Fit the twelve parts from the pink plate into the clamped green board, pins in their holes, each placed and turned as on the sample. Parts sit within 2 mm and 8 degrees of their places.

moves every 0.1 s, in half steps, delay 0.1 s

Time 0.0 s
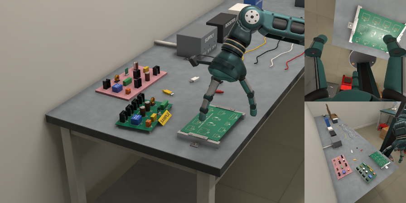C528 R543662544491600500571506570148t500416653i573542653m427542653e626611547

hold
R503498501503496501500t500506500i495497500m505497500
R505494504507492503500t500512500i490494500m510494500
R511490505513482506500t500511500i490494500m510494500
R516486509520470508500t500509500i491495500m509495500
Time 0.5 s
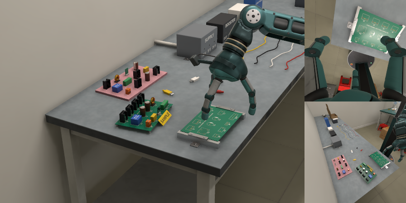C528 R544661545490599503568505573134t500425653i565538653m435538653e627612547

R523484513528454513500t500506500i491495500m509495500
R531480518536440517500t500505500i491495500m509495500
R536478517539430519500t500505500i491495500m509495500
R537478516539426519500t500507500i491495500m509495500
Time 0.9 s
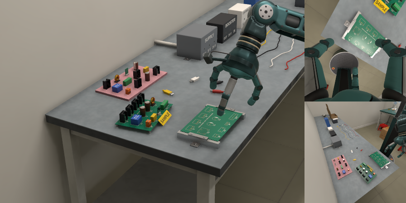C528 R549657548475595519537492592112t500433653i555532653m445532653e633614546

R538480513538422520500t500508500i491495500m509495500
R538480511535418520500t500508500i490494500m510494500
R536484507529422519500t500508500i490494500m510494500
R532490505526432517500t500508500i490494500m510494500
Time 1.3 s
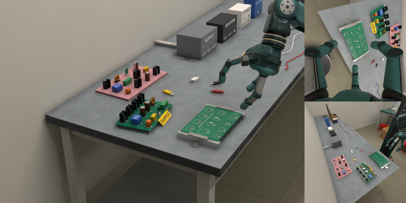C528 R557652550449584520485468593089t500442653i544525653m456525653e645616544

R526494502519446514500t500508500i490494500m510494500
R519496499513458508500t500508500i489494500m511494500
R513498498508470504500t500511500i489494500m511494500
R507500500505482504500t500512500i489493500m511493500
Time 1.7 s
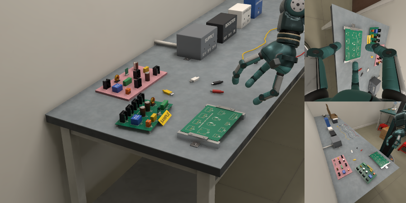C528 R561651550436577508456455577064t500452653i532518653m468518653e652616544

R504500499504490502500t500513500i489494500m511494500
Rt500513499i494497499m506497499
R500500500500498500500t500513499i495497499m505497499
Rt500507499i498499499m502499499
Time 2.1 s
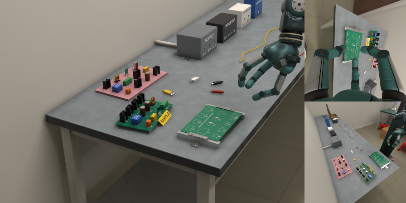C528 R562651550435575506451452573037t500468653i521512653m479512653e653616543

Rt500502499i493496498m507496498
Rt500501500i499499500m501499500
Rt500503501
Rt500503501
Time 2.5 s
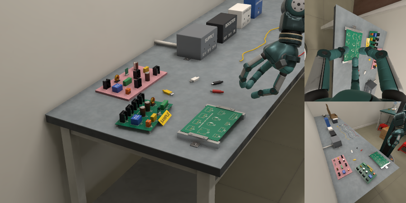C528 R562651550435576505451453573027t500474652i517510652m483510652e653616543

Rt500504501
Rt500504498i495497498m505497498 B500500498
Rt500502500i501500501m499500501 B500500492
Ri501501501m499501501 B500500483
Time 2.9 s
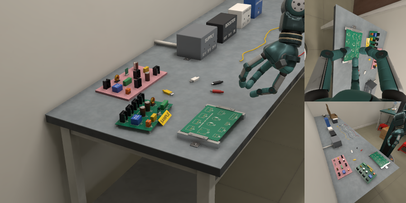C528 R562651551435576505451453573023t500479652i516510651m484510651e653616543

B500500474
R501500502 B500500466
B500500459
R501500502 B500500452
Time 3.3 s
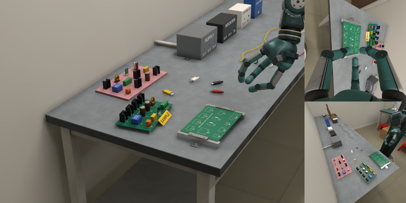C528 R564651560435576511457453577026t500478653i519511653m482511653e653616545

B500500445
B500500439
R501500501 B500500433
B500500428
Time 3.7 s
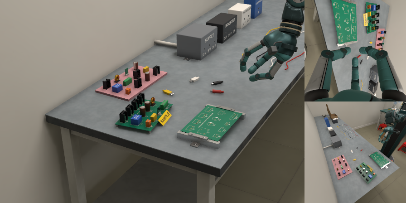C528 R569651578438576521471453583026t500478653i519511653m481511653e654616548

B500500424
B500500420
R500500500500502500500 B500500418
B500500416
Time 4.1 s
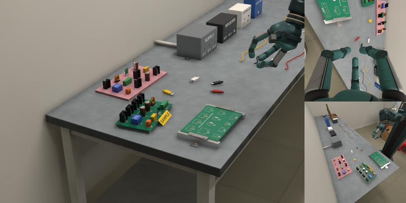C528 R580651601444576535490453588026t500478653i519511653m481511653e656616553

B500500415
B500500414
B500500415
B500500417
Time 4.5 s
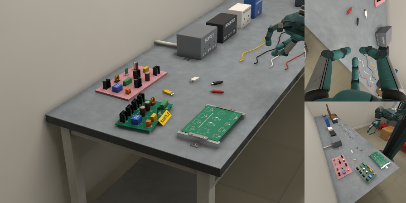C528 R599651623455576548513453587026t500478653i519511653m481511653e660616557

B500500420
B500500423
B500500426
B500500431
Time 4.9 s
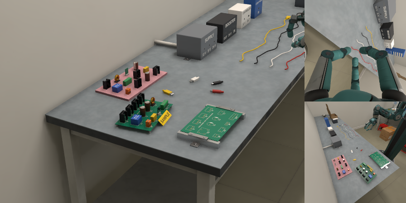C528 R620651638468576557533453582026t500478653i519511653m481511653e665616560

B500500436
B500500443
B500500450
R498498500 B500500457
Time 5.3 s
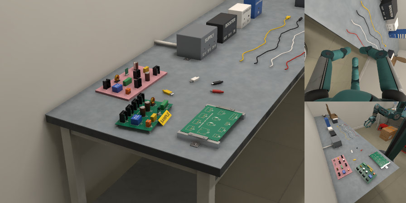C528 R639651647478576562547453574026t500478653i519511653m481511653e669616561

B500500464
B500500472
B500500480
B500500489
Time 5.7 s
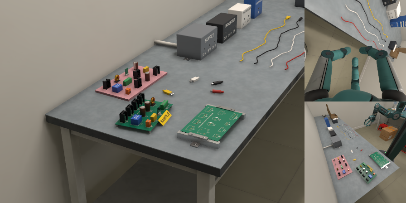C528 R650651650485576564554453569026t500478653i519511653m481511653e671616562

R498500499500498500500 B501500498
B504500507
B510500516
B517500526
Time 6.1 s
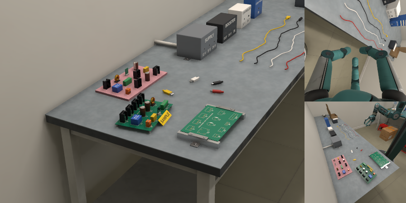C528 R649650650484575564554453570026t500478653i519511653m481511653e671616563

B523501535
B528501543
B533502550
R498502500 B538502557
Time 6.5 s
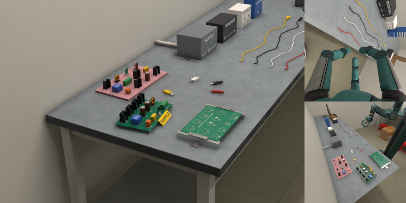C528 R635651657477575562546453575026t500478653i519511653m481511653e667616571

B542502563
R496500500 B546503569
R496500502 B549504575
B552504578
